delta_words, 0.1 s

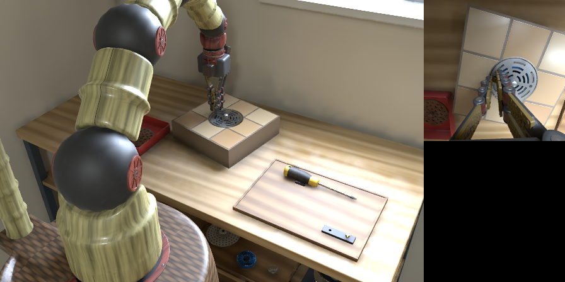R -14 748 1267, 0 100 0, 89 0 -45, 8. Base. Camera 849, -2 57 82, 100 3 0

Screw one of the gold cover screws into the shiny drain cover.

R down 3 close 2 B500500500
